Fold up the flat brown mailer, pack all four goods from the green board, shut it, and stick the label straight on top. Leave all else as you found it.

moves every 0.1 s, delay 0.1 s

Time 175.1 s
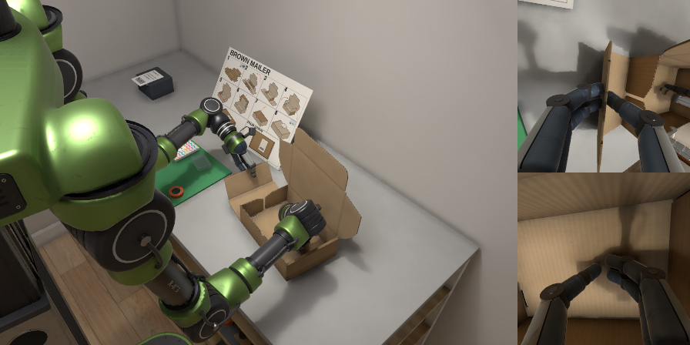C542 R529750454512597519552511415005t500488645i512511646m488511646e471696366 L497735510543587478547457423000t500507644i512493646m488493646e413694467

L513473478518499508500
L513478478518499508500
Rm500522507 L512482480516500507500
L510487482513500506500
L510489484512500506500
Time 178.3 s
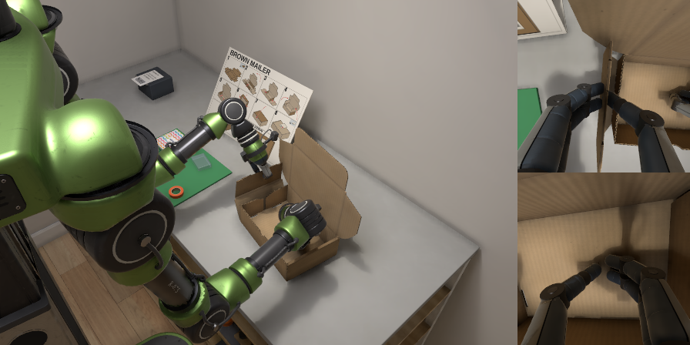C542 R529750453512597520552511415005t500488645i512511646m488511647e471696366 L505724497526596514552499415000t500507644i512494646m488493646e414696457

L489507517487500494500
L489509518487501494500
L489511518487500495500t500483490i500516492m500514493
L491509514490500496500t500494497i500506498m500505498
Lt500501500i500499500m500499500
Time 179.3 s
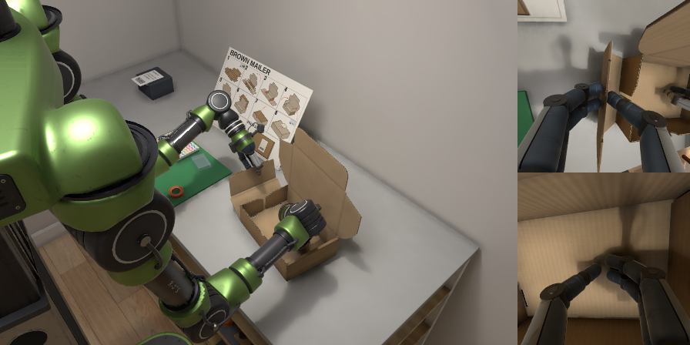C542 R529750454512597520552511415005t500488645i512511646m488511647e471696366 L500728505535594493551475417006t500512645i512489647m488489646e413695462

Lm500495501
hold
L500497500t500505501i500495500m500495501
L497485505500500498500t500511501i500489500m500489500
L493472512499500496500t500504501i500496500m500496500
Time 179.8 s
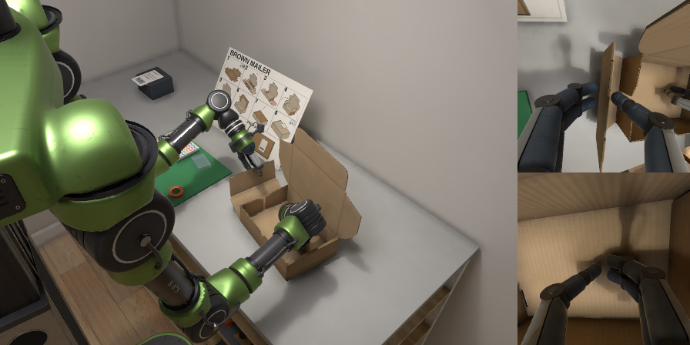C542 R529750454512597520552511415006t500488645i512511646m488511646e471696366 L500727506535593493551475417025t500522646i512480647m488479647e413695462

L488471523499499494500t500509500i500490500m500490500
L484481532498499493500t500507500
L485500536495499494500
L488518534490500494500
L496533523486501495500
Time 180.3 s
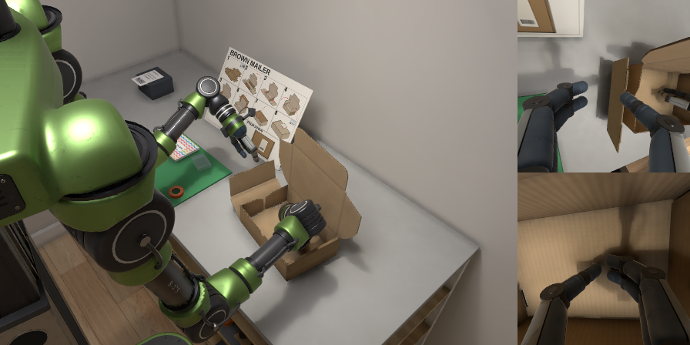C542 R529750454512597520552511415006t500488645i512511646m488511646e471696366 L494722517543590489549466419045t500532646i512470647m488470647e413694469

L503540511484502495500
L507540500484502495500
L509537494485501494500
L509531490486501494500
Rm500523507 L508527489487500494500
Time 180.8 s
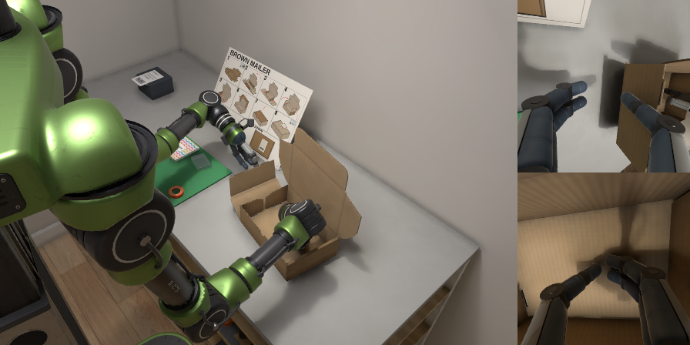C542 R529750454512597520552511415006t500488645i512511646m488511646e471696366 L497737518549581468543446428045t500532646i512470647m488470647e416690476

L506518491491500496500
hold
hold
hold
hold
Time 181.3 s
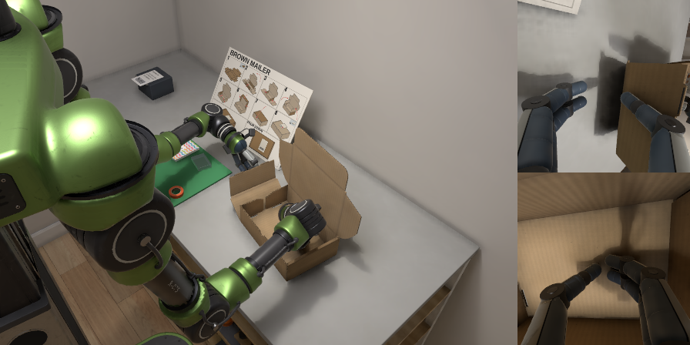C542 R529750454512597520552511415006t500488645i512511646m488511647e471696366 L498741516552576462541438433045t500532646i512470647m488470647e417689478

Rm500522506 L504501493497499496500t500501500i500499500m500499500
L508501486494497491500t500502500i500497500m500497500
L511498481492494487500
L512495479492492485500t500502500
Rm500522507 L512492477491491485500t500502500
L513492475491491485500t500502500i500499500
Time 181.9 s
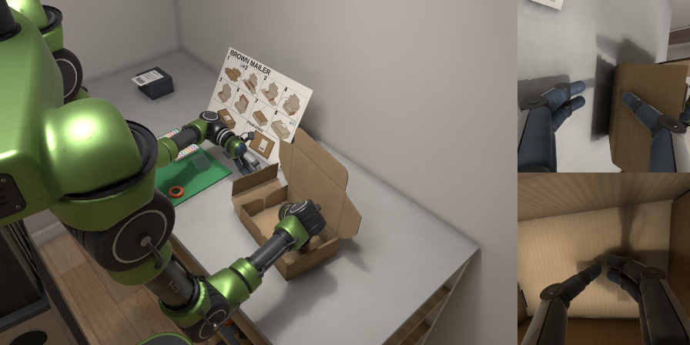C542 R529750454512597520552511415006t500488645i512511646m488511647e471696366 L502740510564565460536428441049t500533646i512467647m488467647e414692473

L514492473493491487500t500502500
L515493472497490489500
L516493471502489491500
L517493469508488494500t500502500i500499500m500499500
L517496468513488497500t500502499
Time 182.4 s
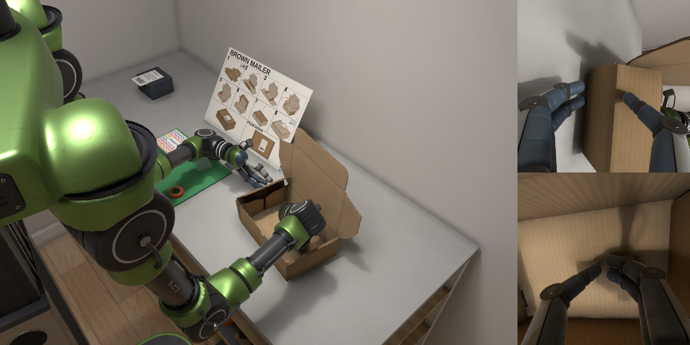C542 R529750454512597520552511415005t500488645i512511646m488511647e471696366 L508737500579551466531419450051t500535646i512467647m488467647e408697460

L516499469517488499500
L513501474520489499500
L510503479520490500500
L506502487515493500500
Rm500523506
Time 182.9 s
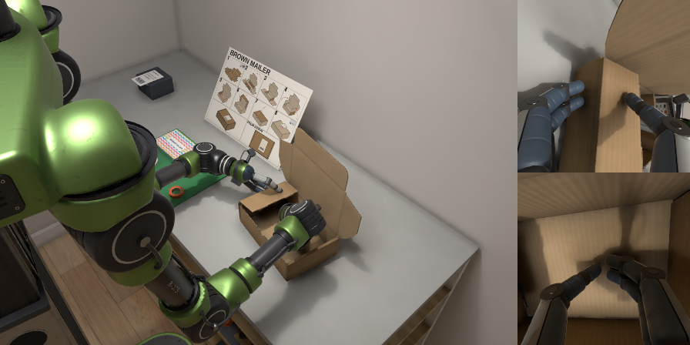C542 R529750454512597520552511415005t500488645i512511646m488511647e471696366 L513737490583555492539433437054t500537645i512466647m488465647e399699447

L502501497t500499501
Li500501500
Rm500522506 Lt500496500i500504499m500504499
Lt500495499i500505499m500505499
Lt500495499m500506499
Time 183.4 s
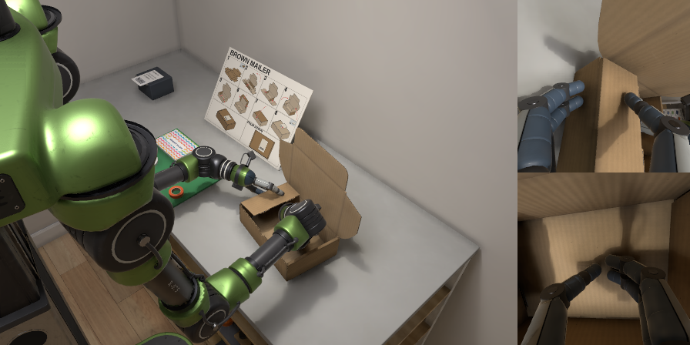C542 R529750454512597520552511415006t500488645i512511646m488511647e471696366 L514737489583555497540436434052t500536645i512468646m488465647e398699446

Li500503500
Lt500498500i500501500m500505500
Lt500500501i500499500m500504500
L501501499500500500500m500503500
L501500499503499501500t500500499i500499500m500501500
L501500499507498502500t500500499i500501500m500501500
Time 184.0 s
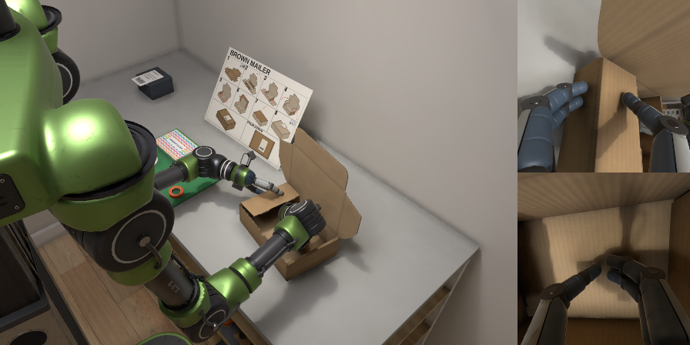C542 R529750454512597520552511415006t500488645i512511646m488511647e471696366 L514737489583555497540436434049t500534645i512470646m488465646e398699445

L501499498510498503500i500501500m500500499
L501499498512498503500t500498501m500502500
L502501497516498505500t500495500i500503500m500505500
L502503496520498506500m500504500
L503505496523497507500t500495500i500503500m500504500
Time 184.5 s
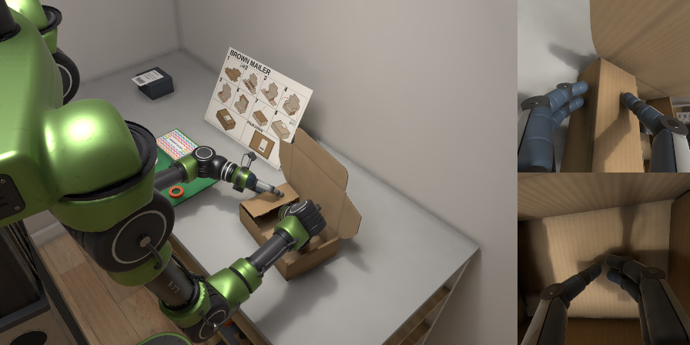C542 R529750454512597520552511415005t500488645i512511646m488511647e471696366 L514737488581559509545450426045t500531645i512472646m488467646e395699443

L503506495524497508500t500496500i500503500m500505500
L503507495523498509500t500496500i500503500
L503508495523499510500
L503510496522500511500t500501500i500499500m500500499
Rm500521506 L502511496521500512500t500501500i500501500m500500499
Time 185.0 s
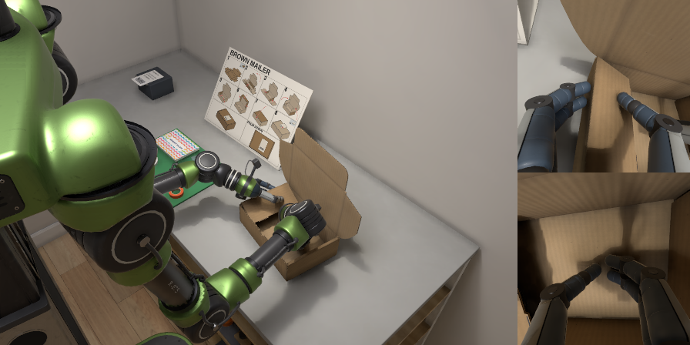C542 R529750454512597520552511415006t500488645i512511646m488511647e471696366 L515739487573561531551482416036t500526645i512474646m488470646e392699441

L502512498519500512500m500499500
L500512500517500511500t500502501i500499501m500503501
L500511502514500509500
L499510503511500507500m500504501
L499508503506500504500m500505500
